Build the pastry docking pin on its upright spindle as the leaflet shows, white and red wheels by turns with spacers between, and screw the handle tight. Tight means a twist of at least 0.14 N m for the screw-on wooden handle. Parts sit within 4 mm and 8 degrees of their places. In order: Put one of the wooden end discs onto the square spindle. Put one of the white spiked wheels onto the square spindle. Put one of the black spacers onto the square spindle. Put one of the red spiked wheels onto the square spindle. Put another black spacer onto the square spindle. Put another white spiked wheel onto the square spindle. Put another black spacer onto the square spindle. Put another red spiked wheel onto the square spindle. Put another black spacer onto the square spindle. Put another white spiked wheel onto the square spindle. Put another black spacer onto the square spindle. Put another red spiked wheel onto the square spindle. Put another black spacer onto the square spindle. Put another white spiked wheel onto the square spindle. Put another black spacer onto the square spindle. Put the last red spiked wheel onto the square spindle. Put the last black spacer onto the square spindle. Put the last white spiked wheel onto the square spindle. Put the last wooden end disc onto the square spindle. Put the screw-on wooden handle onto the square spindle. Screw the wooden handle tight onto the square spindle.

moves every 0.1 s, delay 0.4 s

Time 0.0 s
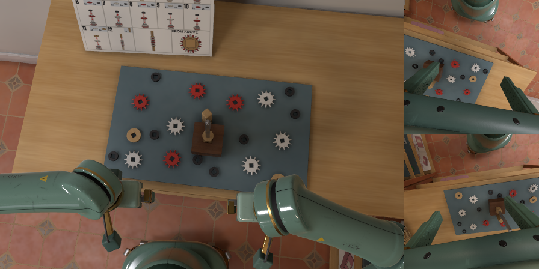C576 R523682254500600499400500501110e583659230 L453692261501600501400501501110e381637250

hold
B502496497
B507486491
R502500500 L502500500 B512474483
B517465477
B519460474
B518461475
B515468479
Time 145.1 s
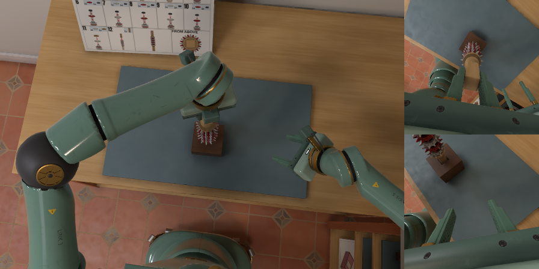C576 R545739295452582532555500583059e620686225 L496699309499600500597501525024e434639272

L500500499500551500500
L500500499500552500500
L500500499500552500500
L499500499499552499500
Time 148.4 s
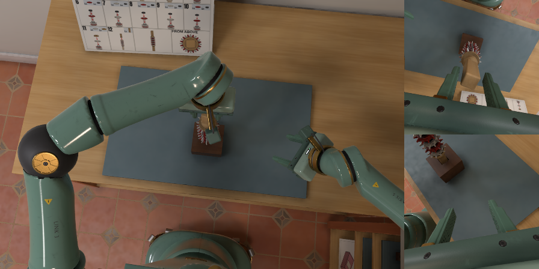C576 R545739295452582532555500583059e620686225 L496699309500600499400500497042e432645276

L499500500501445500500
L499499500501445501500
L500499499500445501500
L500500499500445500500
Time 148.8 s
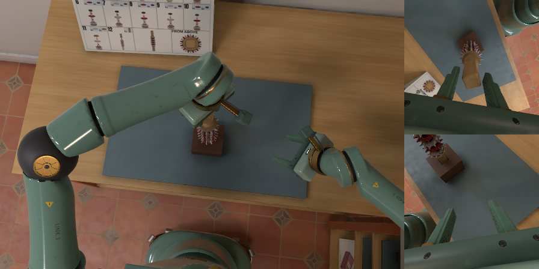C576 R545738295452582532555500583059e620686225 L496700309500600499434499424042e432643275

L499500500501445500500
L499499500501445501500
L500499499500445501500
L500499499500445501500
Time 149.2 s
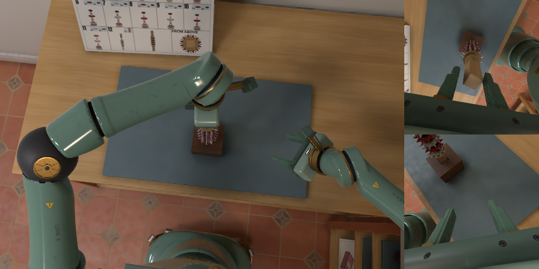C576 R545738295452582532555500583059e620686225 L496699309500600499511499401042e433643274

L500500500500445501500e503494495
L500500499501445501500
L500499499501445501500
L500499499501445500500
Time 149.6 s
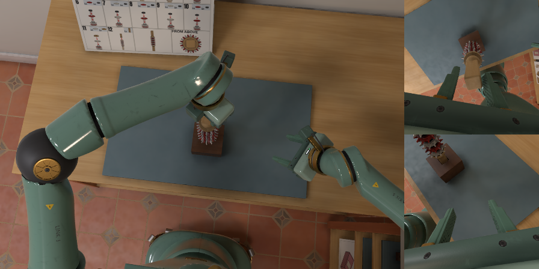C576 R545739295452582532555500583059e620686225 L496699309500600499580500440042e433642274

L499500500500445500500
L499500500500445501500
L500499499500444501500
L500499499500451501500
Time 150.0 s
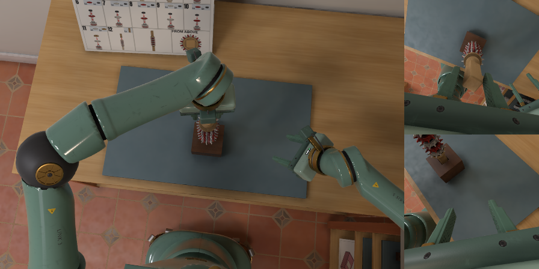C576 R545738295452582532555500583059e620686225 L496699309500600500598500519042e434640272

L500500499500464501500
L500500500500477500500
hold
L499499499500498500500
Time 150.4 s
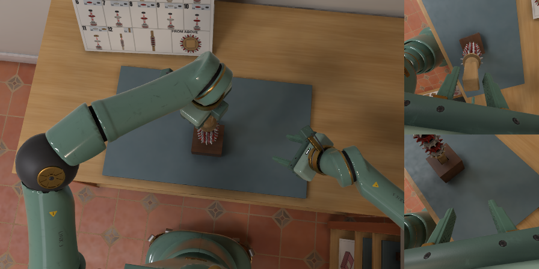C576 R545739295452582532555500583059e620686225 L496699309500600500553500585042e435638271

hold
L500499499500500500479
hold
hold
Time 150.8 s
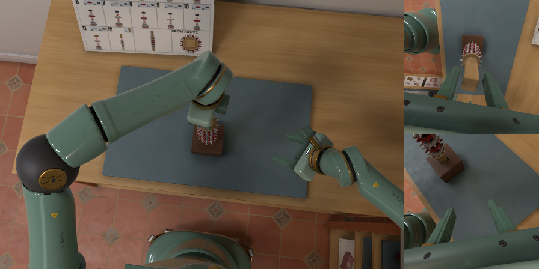C576 R545739295452582532555500583059e620686225 L496699309500600499527501596042e435637270

hold
L500500499500511500500
L500500499500532500500
L499500499500549499500
L499500500499555499500
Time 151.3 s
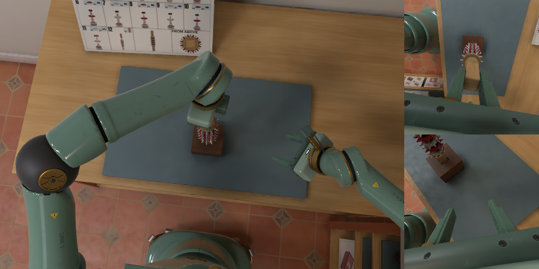C576 R545739295452582532555500583059e620686225 L496699309500600499527501596024e435637270

L499500499499555500500
L500500499499555500500e500503502
L500500499499555499500
L499500499499555499500
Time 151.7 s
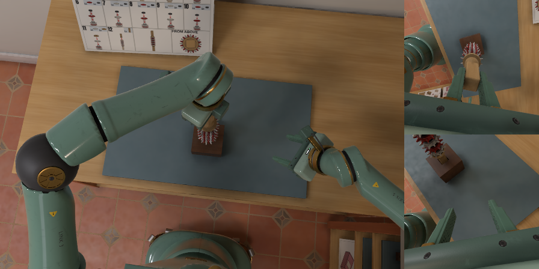C576 R545739295452582532555500583059e620686225 L496699309500600500564500577024e434638271

L499500499500555500500
L499500499500556500500
L500500499500556499500
L499500500499555499500
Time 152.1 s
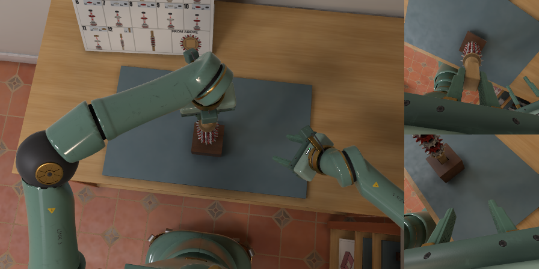C576 R545739295452582532555500583059e620686225 L496699309500600500600500505024e434640272

L499500500499555499500
L500500500500555499500
L500500499500556499500
L500500499499556499500
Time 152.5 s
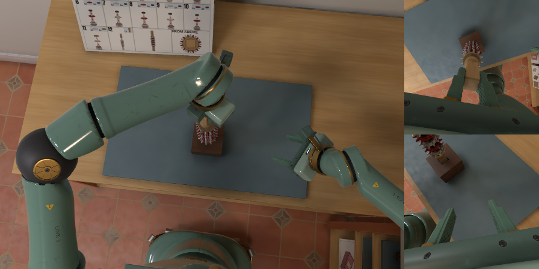C576 R545738295452582532555500583059e620686225 L496699309500600500571500429024e433642274

L500500499499555499500
L500500499499555499500e501500500
L500500499499555500500
L500500500499556500500
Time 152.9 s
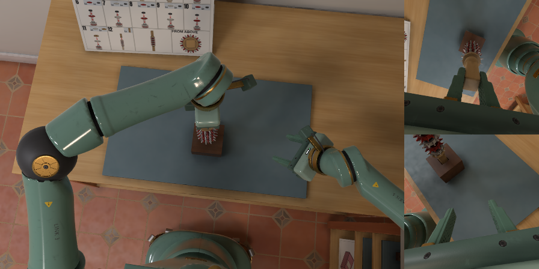C576 R545738295452582532555500583059e620686225 L496700309500600500496500400024e432643275

L499500500499556500500
L499500499499555499500
L499500499499549500500
L500500499500537500500
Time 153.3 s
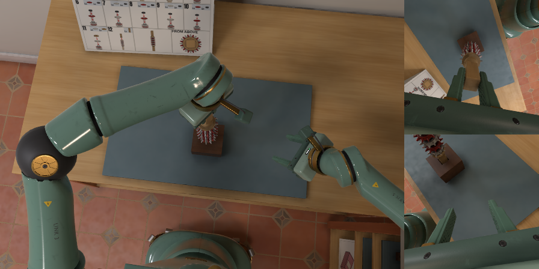C576 R545739295452582532555500583059e620686225 L496700309500600500424500435024e432644275

L500500499500523500500
L499500500500510500500
L499500500
hold
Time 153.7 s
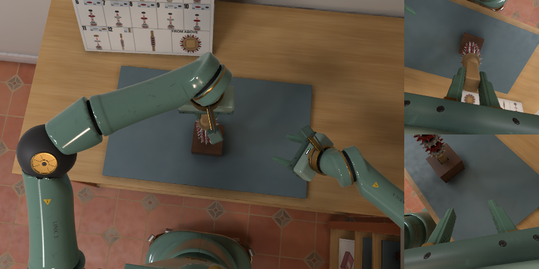C576 R545738295452582532555500583059e620686225 L496700309500600500400500509024e431645276

hold
L500500499500500501518
hold
hold
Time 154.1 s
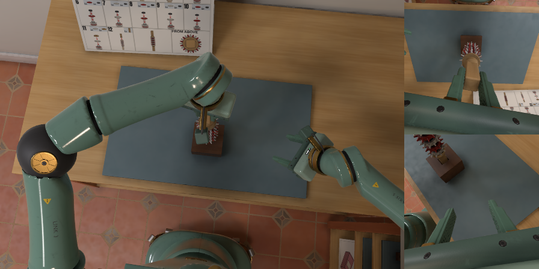C576 R545738295452582532555500583059e620686225 L496700309500600500404500530024e431645276

hold
L500499500500490500500
L500499500500468500500
L500500499500451500500
L499500499501446501500
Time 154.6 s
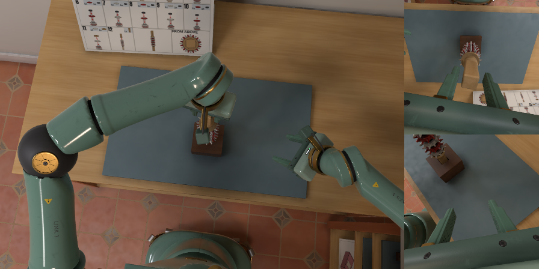C576 R545739295452582532555500583059e620686225 L496700309499600500404500530042e432645276

L499499499501445501500
L500499499500445500500e501496497
L500499500500445500500
L500499500501445501500
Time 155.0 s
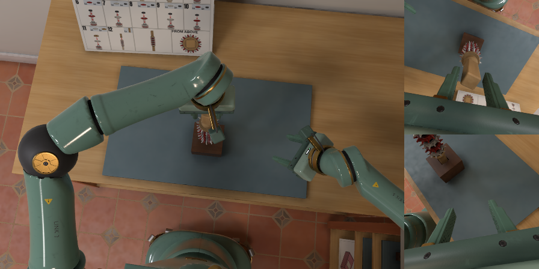C576 R545739295452582532555500583059e620686225 L496700309500600499401500488042e432645276

L500499499501445501500
L500500499500445500500
L499500499500445500500
L499500500500445501500
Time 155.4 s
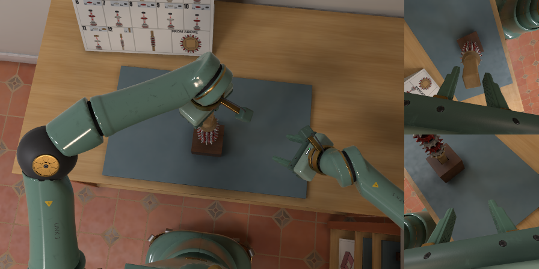C576 R545739295452582532555500583059e620686225 L496700309500600499441499419042e432644275

L500499500501445501500
L500499499501445501500
L500499499500445501500
L500500500500445501500e501496496
